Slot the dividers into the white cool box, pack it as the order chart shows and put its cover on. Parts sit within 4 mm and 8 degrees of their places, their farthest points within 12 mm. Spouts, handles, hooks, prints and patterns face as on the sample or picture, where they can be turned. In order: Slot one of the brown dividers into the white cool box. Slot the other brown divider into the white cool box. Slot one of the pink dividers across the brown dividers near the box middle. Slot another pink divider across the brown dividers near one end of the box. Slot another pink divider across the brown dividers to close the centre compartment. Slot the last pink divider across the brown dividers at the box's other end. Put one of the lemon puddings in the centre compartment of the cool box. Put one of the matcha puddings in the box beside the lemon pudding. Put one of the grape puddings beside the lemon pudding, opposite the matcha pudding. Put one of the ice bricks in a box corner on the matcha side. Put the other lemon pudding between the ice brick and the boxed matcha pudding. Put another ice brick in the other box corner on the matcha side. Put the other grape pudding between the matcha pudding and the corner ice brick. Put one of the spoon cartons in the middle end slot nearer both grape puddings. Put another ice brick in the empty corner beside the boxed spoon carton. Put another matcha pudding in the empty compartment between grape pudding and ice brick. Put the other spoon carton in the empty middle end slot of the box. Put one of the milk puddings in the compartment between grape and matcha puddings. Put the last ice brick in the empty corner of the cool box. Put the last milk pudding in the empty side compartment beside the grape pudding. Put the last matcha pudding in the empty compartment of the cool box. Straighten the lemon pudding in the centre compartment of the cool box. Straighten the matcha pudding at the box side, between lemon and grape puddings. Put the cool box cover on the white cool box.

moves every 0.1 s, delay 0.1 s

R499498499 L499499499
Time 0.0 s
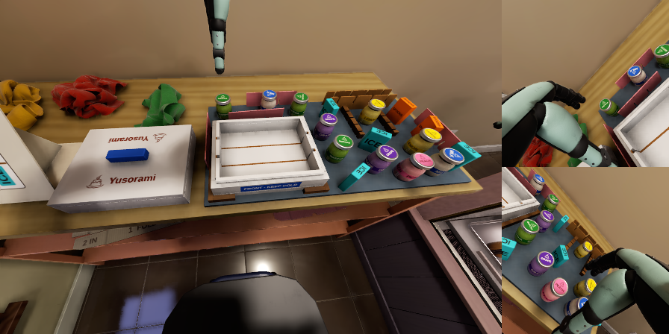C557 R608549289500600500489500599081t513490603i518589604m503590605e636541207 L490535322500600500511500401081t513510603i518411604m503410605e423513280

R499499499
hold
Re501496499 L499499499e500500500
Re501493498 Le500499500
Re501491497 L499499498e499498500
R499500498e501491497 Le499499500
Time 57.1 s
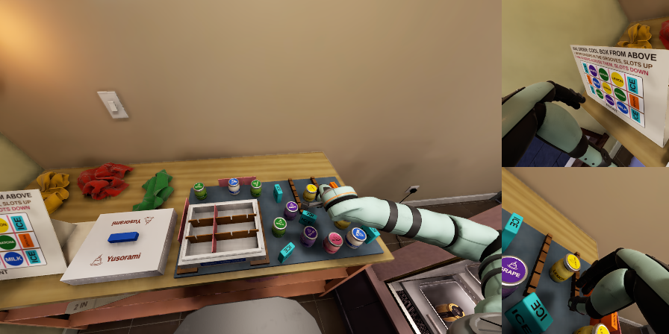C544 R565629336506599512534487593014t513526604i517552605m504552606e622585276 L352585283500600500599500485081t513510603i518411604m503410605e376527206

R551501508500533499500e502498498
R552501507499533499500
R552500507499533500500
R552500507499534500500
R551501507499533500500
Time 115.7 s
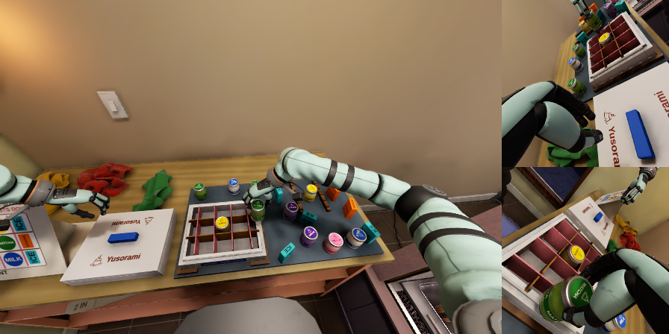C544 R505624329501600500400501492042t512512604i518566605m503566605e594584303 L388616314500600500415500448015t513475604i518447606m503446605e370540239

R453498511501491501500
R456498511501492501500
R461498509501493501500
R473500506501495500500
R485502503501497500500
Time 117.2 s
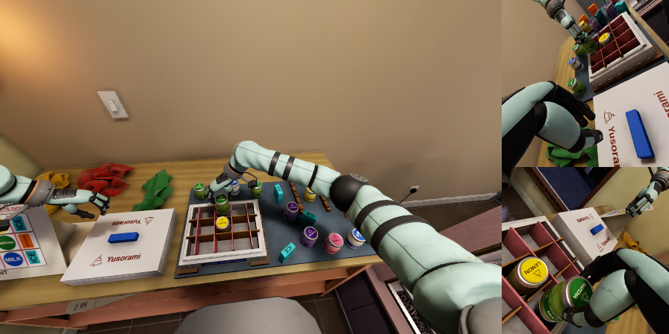C544 R476628336499600501404499473042t512512604i518566605m503566605e562585311 L388616314501600500415500448015t513475604i518447606m503446605e370540239

R501514499
R501515499
R501515499
R501513499
R501509499
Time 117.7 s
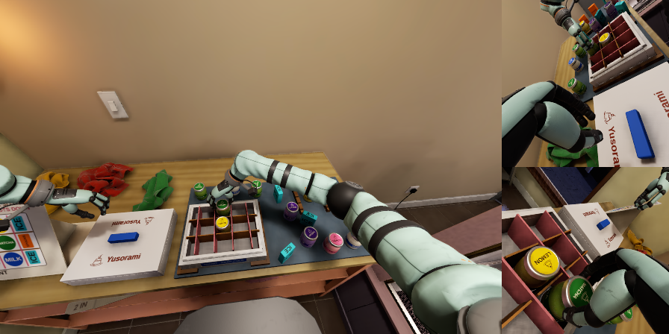C544 R476637336499600500404500473042t512512604i518566605m503566605e561590309 L388616314500600500415500448015t513475604i518447606m503446605e370540239

R501506499
R501504499
R501501499
R502500499
hold
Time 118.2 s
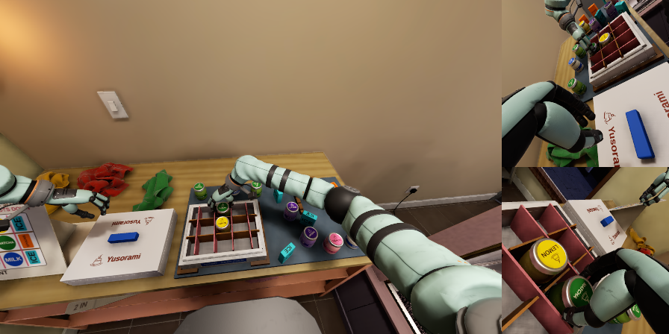C544 R476641337499600501404499473042t512512604i518566605m503566605e560592308 L388616314500600500415500448015t513475604i518447606m503446605e370540239

hold
R501500499t501517497i498489498m501494498
R501499499t500506500i499496500m500498500
Rt500499500i500501500m500501500
Rt500499500i501501500m500501500
R502498499t500499500i501502500m500502500
R502496499t500498500i500502500m500503500
R501490499t500494500i500505500m500506500
R502481499i500506500m500506500
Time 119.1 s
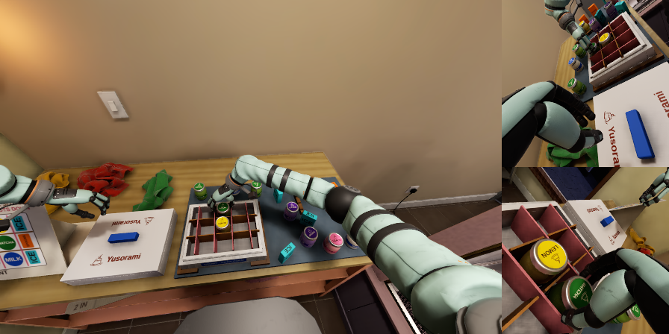C544 R476640337499600501404500473048t512509604i518569605m503569605e560592308 L388616314500600500415500448015t513475604i518447606m503446605e370540239

R509471499499500500500t501496500i500504500m501504500
R518464500499501500500t501499500i499502500
R532470501500502500500
R543480502500503500500
R549489502499504500500
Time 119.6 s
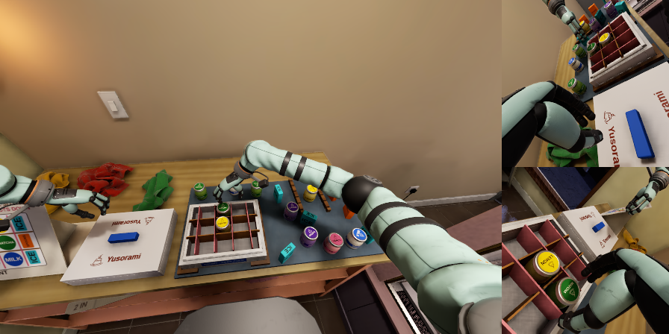C544 R486626337499600501403500475057t513504604i518574605m504574605e570586310 L388616314501600500415500448015t513475604i518447606m503446605e370540239

R552496502499504500500
R552499502499503500500
R552499502500503500500
R552499502500504500500
R551500502499504499500
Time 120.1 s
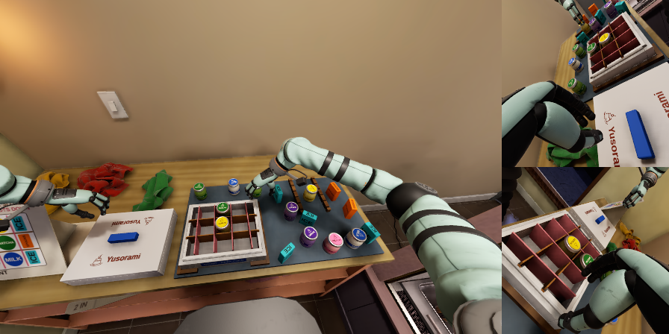C544 R513624339499600501402499483057t513504604i518574605m504574605e593584304 L388616314501600500415500448015t513475604i518447606m503446605e370540239

R551500503499504499500
R550502503500504500500
R543510502500503500500
R533517501499502499500
R520518500
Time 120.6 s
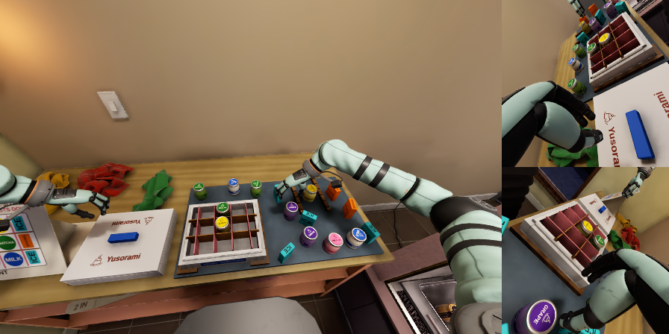C544 R539628341499600500401499489057t513504604i518574605m504574605e609582293 L388616314500600500415500448015t513475604i518447606m503446605e369540239

R508515499
R502509499
hold
hold
hold
R500504499501501500500
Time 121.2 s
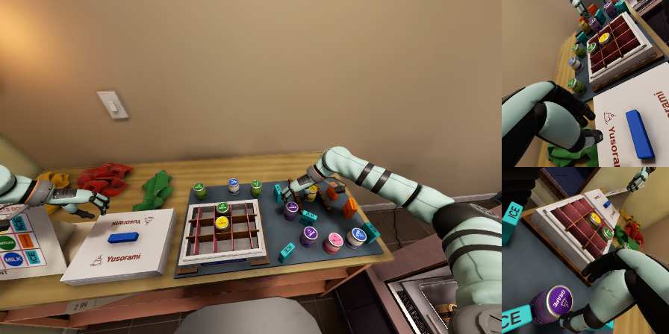C544 R542634341500600499401500490057t513504604i518574605m504574605e611584290 L388616314500600500415500448015t513475604i518447606m503446605e370540239

R500509499
R500514498
R500518498
R500516499
R501513499
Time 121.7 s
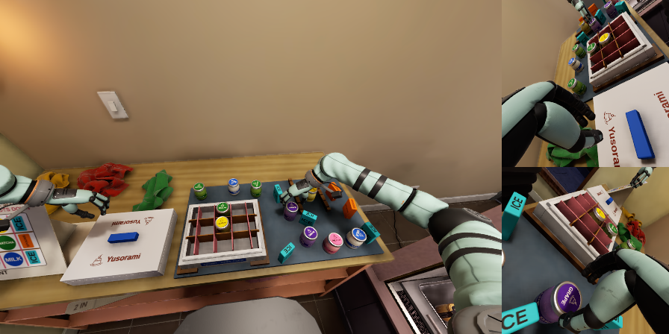C544 R542641341500600500400500491057t513504604i518574605m504574605e609589289 L388616314500600500415500448015t513475604i518447606m503446605e369540239

R501509499
R501506499
hold
R500500499
hold
